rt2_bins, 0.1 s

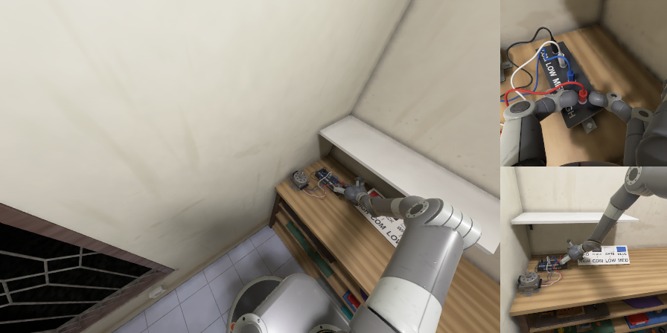R 787 302 58, 46 66 -59, 82 -57 0, 15, tips 0 -20 158, 30 124 157, 0 18 160, -30 125 157. Base. Camera -13 216 954, 38 49 -78, 79 -61 0

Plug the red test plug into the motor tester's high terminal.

0 129 128 130 128 128 128 230 128 128 128 128 128 128 128 127 128 128 128 128 128 128 128
